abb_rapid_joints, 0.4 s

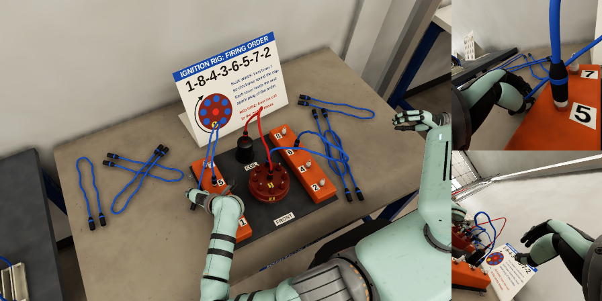R joints -24 71 14 122 -13 45 56, 362 -285 236, 51 71 -48, 24 42 87, 22, tips 12 22 104, 20 57 105, 5 57 105. L joints 17 47 -24 111 152 87 -100, 524 332 37, 50 -16 -85, -56 -81 -18, 6, tips 13 -34 102, 19 -52 104, 5 -52 104. Torso joints 259. Base. Camera 5 449 1052, 52 -22 -83, -44 -90 -3
T_ROB_R: MoveAbsJ [-23.9,71.2,13.9,122.4,-12.6,45.4,56.4], vmax, fine, tool0;
T_ROB_R: g_MoveTo 22.1;
T_ROB_R: Set_thumb [12.2,22.1,104.2];
T_ROB_R: Set_index [19.7,56.8,105.1];
T_ROB_R: Set_middle [5.2,56.8,104.7];
T_ROB_L: MoveAbsJ [17.3,46.7,-24.2,111.4,151.8,86.7,-99.9], vmax, fine, tool0;
T_ROB_L: g_MoveTo 5.8;
T_ROB_L: Set_thumb [13.2,-33.5,102.0];
T_ROB_L: Set_index [19.2,-52.2,104.0];
T_ROB_L: Set_middle [5.5,-51.7,103.8];
Set_torso [259.3];
Set_base [0.0,0.0,0.0];

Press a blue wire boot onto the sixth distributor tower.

T_ROB_R: Set_thumb [12.1,22.1,104.3];
T_ROB_R: Set_index [19.7,56.7,105.1];
T_ROB_R: Set_middle [5.4,57.4,104.8];
T_ROB_L: MoveAbsJ [17.3,46.7,-24.3,111.4,151.7,86.8,-99.9], vmax, fine, tool0;
T_ROB_L: g_MoveTo 0.5;
T_ROB_L: Set_thumb [13.4,-37.3,101.9];
T_ROB_L: Set_index [19.8,-50.7,103.8];
T_ROB_L: Set_middle [5.5,-49.7,103.8];
Set_base [0.0,0.1,0.0];
